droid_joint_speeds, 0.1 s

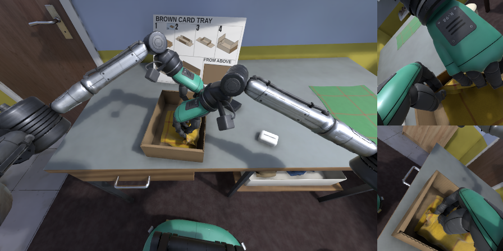R joints 73 29 -66 108 81 -69 -21, 424 62 856, 0 1 -100, -1 100 2, 0, tips 11 51 119, 21 55 125, 3 60 127, -12 51 122, -28 53 109. L joints 77 35 -59 89 92 -79 -44, 535 64 875, 1 5 -100, 0 100 5, 0, tips 17 -45 121, 16 -60 125, 3 -57 124, -12 -53 121, -27 -54 110. Torso joints 182. Base. Head 8 40. Camera 171 12 1223, 61 11 -78, 14 -99 -3

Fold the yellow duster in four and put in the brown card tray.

[0.02, -0.14, -0.05, -0.10, -0.05, -0.01, 0.04, 1.00, 0.000, 0.000, 0.000, 0.000, 0.000, 0.000, 0.000, 0.000, 0.000, 0.000, 0.000, 0.000, 0.000, 0.000, 0.000, 0.01, 0.09, -0.04, 0.04, -0.07, -0.08, -0.04, 1.00, 0.000, 0.000, 0.000, 0.000, 0.000, 0.000, 0.000, 0.000, 0.000, 0.000, 0.000, 0.000, 0.000, 0.000, 0.000, 0.000, 0.000, 0.000, 0.00, 0.00, 0.00]
